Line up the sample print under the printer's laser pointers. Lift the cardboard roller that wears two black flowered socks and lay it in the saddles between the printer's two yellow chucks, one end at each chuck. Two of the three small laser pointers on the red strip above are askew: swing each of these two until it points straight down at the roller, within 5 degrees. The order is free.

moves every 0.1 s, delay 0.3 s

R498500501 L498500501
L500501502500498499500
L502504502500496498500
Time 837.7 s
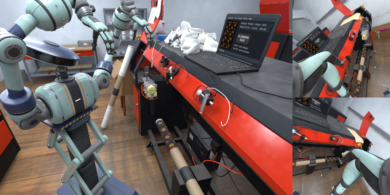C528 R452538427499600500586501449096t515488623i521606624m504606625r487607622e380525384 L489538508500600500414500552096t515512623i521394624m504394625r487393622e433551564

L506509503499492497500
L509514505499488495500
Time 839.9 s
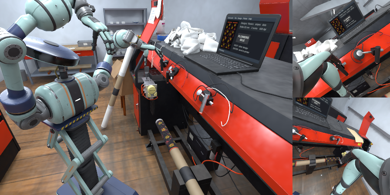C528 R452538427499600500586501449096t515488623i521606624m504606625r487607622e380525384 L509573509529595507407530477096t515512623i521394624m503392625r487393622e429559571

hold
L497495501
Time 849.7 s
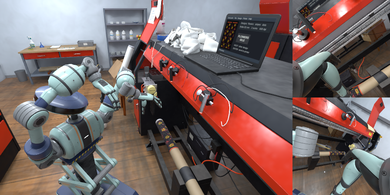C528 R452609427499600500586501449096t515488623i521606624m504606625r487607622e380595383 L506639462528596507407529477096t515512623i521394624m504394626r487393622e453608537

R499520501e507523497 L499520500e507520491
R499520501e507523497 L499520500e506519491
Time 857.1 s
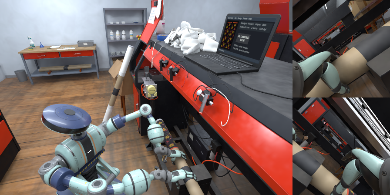C528 R560733404555583496581447525096t515488623i521606624m504606625r487607622e437696368 L563762466531595507408532477083t515492625i521391623m504399625r488399621e494675520

L494501521t500468494i498522506m500510500r500505501
L493502527
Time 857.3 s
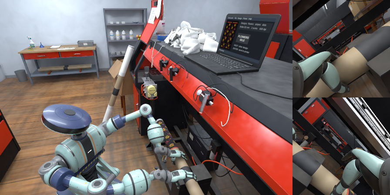C528 R560734404555583496581447524096t515488623i521606624m504606625r487607622e437696368 L563762467531595507408531477081t515491625i521391623m504399625r488399621e494675520

L495504525498500500500m500506500
L497508520495501500500t498468494
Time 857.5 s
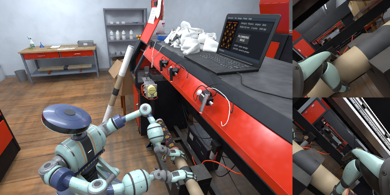C528 R560734404555583496581447524096t515488623i521606624m504606625r487607622e437696368 L562762469530595507408531477077t518490625i522393624m504402625r488401622e494675522

R499503501500499499500 L499511514494502500500
R501506501500499497500 L501512511493502500500
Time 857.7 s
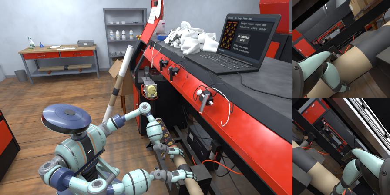C528 R560733404555583496581447525096t515488623i521606624m504606625r487607622e437696368 L561762474531595507408532477077t518491625i522393624m504404626r487403622e492676527

R503508501499500496500e505523507 L501512508493502499500
R505509500499500495500e505526509 L501510507493502499500t496467493r501501500
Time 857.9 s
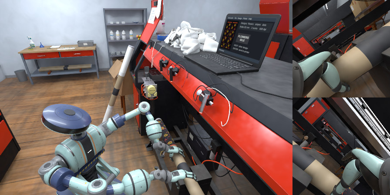C528 R560734404556583496581447525096t515488623i521606624m504606625r487607622e437696368 L561764477532595501408531477077t518491625i521393624m504404626r487403622e491678534

R506510500499499494500e505529512 L501509506493503499500e502510501
R506511501499499494500e505531514 L501509506493503499500e501512504
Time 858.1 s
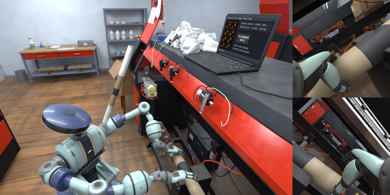C528 R561735404558581496579444525096t515488623i521606624m504606625r487607622e437700368 L562766478533594495408531477077t518491625i521393624m504404626r487403622e490681537

R507511500499500494500 L501509505493503499500e502512503
R507512500499500493500 L501510506493503499500e502509501
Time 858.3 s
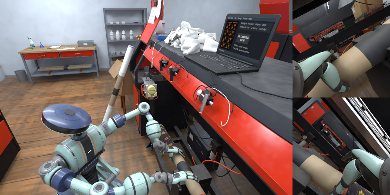C528 R564737404562579496576441526096t515488623i521606624m504606625r487607622e438706369 L562768479534594489408530477077t517491625i520393624m504404626r488402622e489683540

R506510500499499493500 L504509505495504500500t497468494i500519505m501504500e503507498
R504510500499499495500 L505507504496505500500e503505497
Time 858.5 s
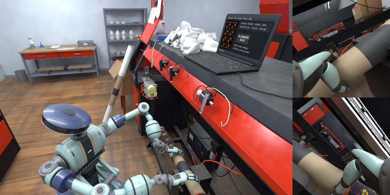C528 R566739404565576496574438527096t515488623i521606624m504606625r487607622e438711371 L563769479534592483408530477077t516491624i520393624m504404626r488402622e488686543

R502507500499500496500 L505504503497505500500
R500505501499500497500 L503502502499505500500
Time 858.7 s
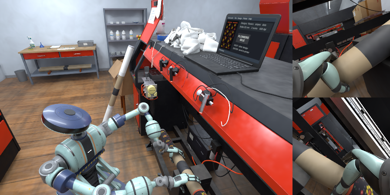C528 R568741404569572496570434528096t515488623i521606624m504606625r487607622e439716374 L564771480534591478407530477078t516491624i520393624m504404626r488402622e488687544

L502500501t496467494i501519505
hold
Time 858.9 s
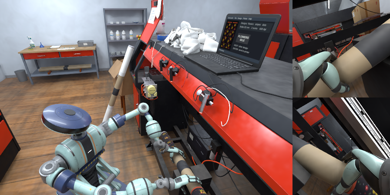C528 R569743404571570496568433528096t515488623i521606624m504606625r487607622e439719376 L565773480534591474407529479078t516491624i520393624m504404626r488402622e487688545

hold
hold
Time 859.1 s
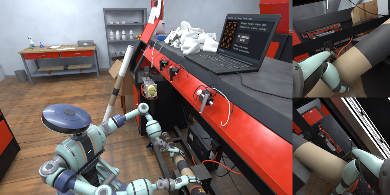C528 R570744404572570496568432528096t515488623i521606624m504606625r487607622e439720377 L565773480533590473406529481078t516491624i520393624m504404626r488402622e487688546

R497500501
hold
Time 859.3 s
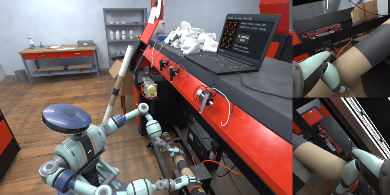C528 R570744404572570496568432528096t515488623i521606624m504606625r487607622e439720377 L566773481533591473406529481078t516491624i520393624m504404626r488402622e487688546

hold
hold
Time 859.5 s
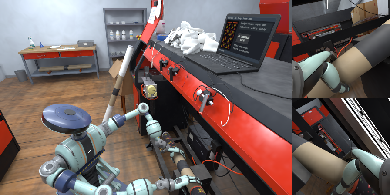C528 R570744404572569496568432528096t515488623i521606624m504606625r487607622e439720377 L566773481533590473406529481078t515491624i520393624m504404626r488402622e487688546

R498501501t500502501i500499501m500498500r500498500 Li502519505
R500503501t500505501i500495501m500495500r500495500
R501505501t500504501m500495500r500495500
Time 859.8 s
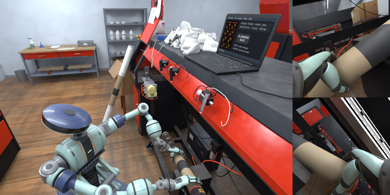C528 R570744404572569496568432528096t515488623i521606624m504606625r487607622e439720377 L566773481533590473406529480078t515491624i520393624m504404626r488402622e487688546

R501504501t500504501i500494501m500495500r500495500
R499503502500500501500t500506500i500494500m500495500r500495500
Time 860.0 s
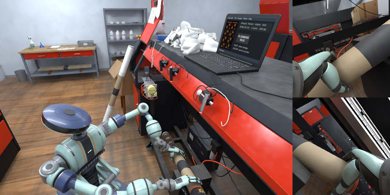C528 R571744404572569495567432528096t515490624i521603625m504604625r488604622e440720379 L566773481533590473406529480078t515491624i520393624m504404626r488402622e487688546

R497502501m500495500r500495500
R496502501501499501500t500504500i500501500m500495500r500495500
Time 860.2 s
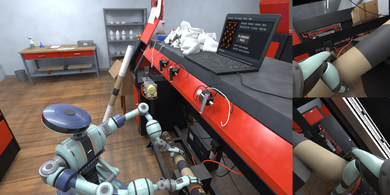C528 R572745404572569495567432529093t515493624i521600625m504601625r488601622e440719382 L566773481533590473406529480078t515491624i520393624m504404626r488402622e487688546

R495501501t500505500m500495500r500495500 Lt497467494i503518505r500502500
R495500501t500505500m500495500r500495500
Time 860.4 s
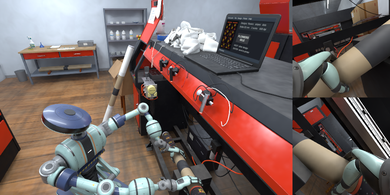C528 R573745404572570495568432529085t515497624i521596625m504597625r488597622e441718384 L566773481533590473406529480078t515491624i520393624m504403626r488402622e487688546

R494500500500500501500t500505500m500495500r500495500
Rt500504500i500497500m500499500r500499500
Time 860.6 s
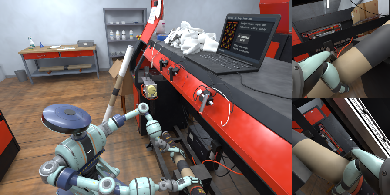C528 R574746404571570496568433529083t515499624i521598625m504595625r488595622e442716387 L566773481533590473406529480078t515491624i520393624m504403626r488402622e487688546

R492499501500500500500t500517501i500491502m500496500r500498500
Rt500530499i500485502m500494500r500496500
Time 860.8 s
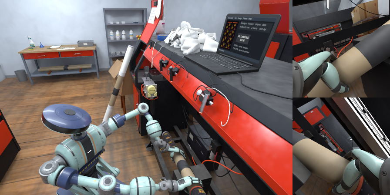C528 R574746404571570496568433529080t515501624i521599625m504593625r488593621e442715389 L566773481533590473406529480078t515491624i520393624m504403626r488402622e487688546

Rt500533498i499485502m500492500
Rt501532497i499485500m500490499r500494500
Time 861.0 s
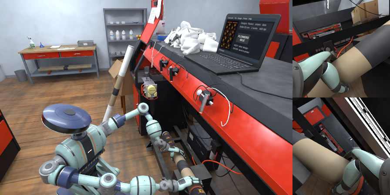C528 R574746404571571496568433529077t516502624i521595626m504592625r488593621e443715390 L566773481533590473406529480078t515491624i520393624m504403626r488402622e487688546

hold
L498498498
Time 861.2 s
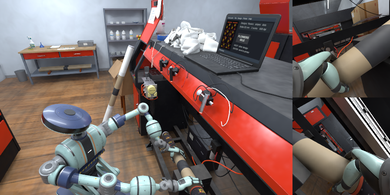C528 R574746404571571496568433530074t515503625i521592626m504592625r487593621e443715390 L566773481534590473406529480078t515491624i520393624m504403626r488402622e487689546

R491498501502500500500i500488501r500494501 L497494499503502500500
R491498500504500500500 L497487500505502500500
R489498501506501500500 L497478502507502500500
R487492501507501499500 L496469503508503499500
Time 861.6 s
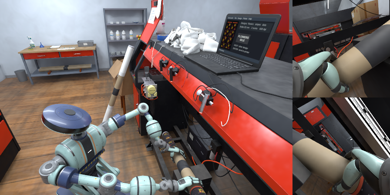C528 R574746404571571496568433529074t515504625i520592626m504592625r487592621e442715389 L566773481533590473406529480078t515491624i521393624m504403626r488402622e487688546

R487488501508501499500r501495500 L496465503509503499500
R488488502508501499500 L496464503510502499500
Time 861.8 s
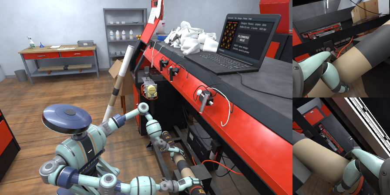C528 R575747404570571499569433527074t515503625i521592626m504592625r487593622e442715388 L565771481532592476406528481078t515491625i521393624m504403626r488402622e486686546

R489490503508500499500 L496465504510502499500
R489491503508500500500 L495466503510502500500e498471483
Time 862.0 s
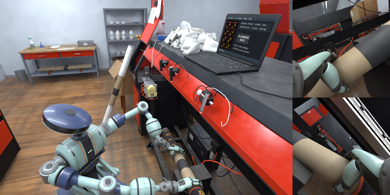C528 R573746403570571502569431523074t515503625i521591626m504591625r487592622e441717383 L565766482532593480406529483078t515491625i521394624m504404626r488402622e485681546

R489489504508500500500e499506499 L495463503509502500500e496471482
R489489504508501500500e499508500 L495461502509502500500e495471481
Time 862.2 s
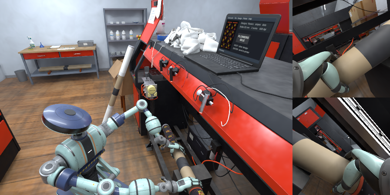C528 R573744403570571506569430518074t515503625i521591626m504591625r488592622e440718381 L564760484532594486406530485078t515492625i521394624m504404626r488402622e483677546

R487489504508501500500 L493460501509502500500i502516504r499502500
R484484504508501499500 L490459501509503500500
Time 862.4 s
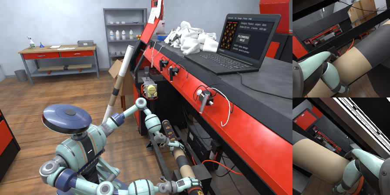C528 R572743403570571509570430516074t515503625i521591626m504591625r488592622e440718379 L563756484531595490406530486078t515492625i521394624m505404626r488402622e482674545

R480478503506501499500 L485460499507503500500
R477473501503501499500 L480461498505502499500
